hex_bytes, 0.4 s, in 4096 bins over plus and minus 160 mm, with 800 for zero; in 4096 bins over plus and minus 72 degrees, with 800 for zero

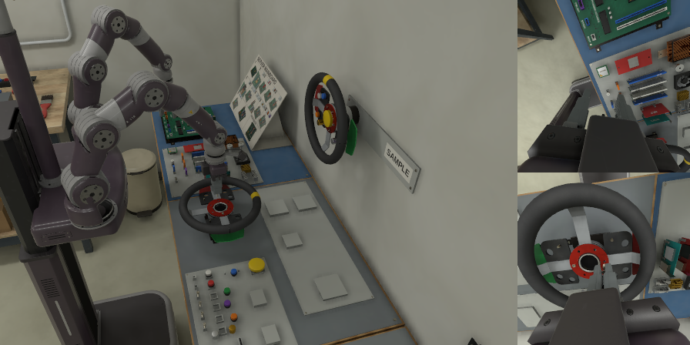R -123 943 1129, 0 100 0, -34 0 94, 7. L -349 889 1535, 1 100 0, 97 -1 -24, 46. Base. Camera 1951, 1 61 79, 100 -2 0

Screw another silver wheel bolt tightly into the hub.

7F3811885800800800FF3800800800800800800820800800800
